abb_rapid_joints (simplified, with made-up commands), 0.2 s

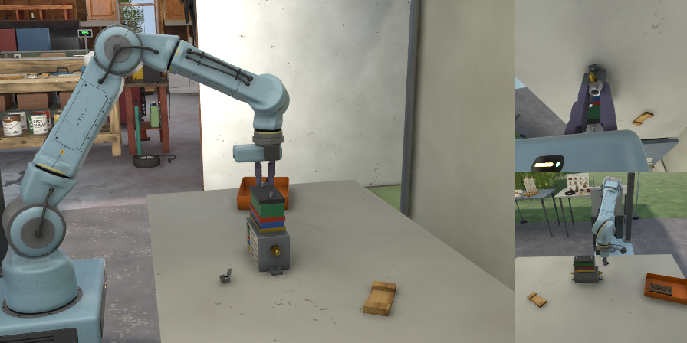R joints -16 26 -22 92 -11 77 60, 570 2 939, 0 1 -100, 100 -1 0, 16. Torso joints 371. Camera 284 -1227 1292, 20 95 -25, 98 -21 -2
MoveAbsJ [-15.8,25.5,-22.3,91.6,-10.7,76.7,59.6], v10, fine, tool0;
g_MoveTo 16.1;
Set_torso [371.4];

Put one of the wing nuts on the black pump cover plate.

MoveAbsJ [-13.1,22.8,-23.2,88.7,-14.4,83.7,54.5], v300, fine, tool0;
g_MoveTo 7.9;
